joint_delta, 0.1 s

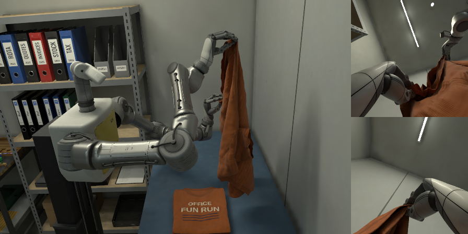R joints 91 30 -41 108 156 62 -104, 645 125 896, 90 40 15, -14 -6 99, 0, tips 17 41 135, 25 54 136, 6 53 136, -11 52 132. L joints 15 46 -21 116 65 63 -32, 608 353 573, 81 -10 58, 56 -19 -81, 0, tips 17 -42 135, 27 -53 135, 7 -52 136, -11 -52 132. Torso joints 862. Base. Camera 607 -1035 1077, -16 90 -40, 99 15 -7

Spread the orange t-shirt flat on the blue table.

R477522509516494468527500t506543477i493476488m499487492 L502553522497523468543500t506460478i491523488m498513493r500499500 B500500500
